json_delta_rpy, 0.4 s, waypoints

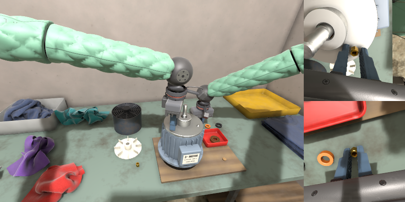R 668 -523 17, 0 0 -100, 24 97 0, 12. L 526 -270 208, 0 0 -100, -78 62 0, 21. Camera 147 -39 567, 81 -31 -50, -36 -93 0

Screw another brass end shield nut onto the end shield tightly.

{"right": {"position": {"x": 0.1, "y": 0.2, "z": 0.1}, "rotation": {"roll": -0.1, "pitch": 0.0, "yaw": 0.0}, "grip": 0.00}, "left": {"position": {"x": 0.6, "y": 0.3, "z": -0.4}, "rotation": {"roll": 0.0, "pitch": 0.1, "yaw": 0.1}, "grip": 0.00}}
